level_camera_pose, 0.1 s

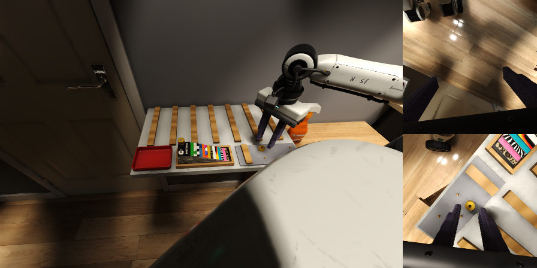R 216 401 359, 0 100 0, -60 0 80, 36. L -404 204 16, 0 100 0, -76 0 -65, 128. Base. Head -40 46. Camera 459, 0 72 70, 100 0 0
R554600340500600500440500580036 L399551254500600500424500435128 B500500500 E500500

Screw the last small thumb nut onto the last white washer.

R554602339500600501440500580032
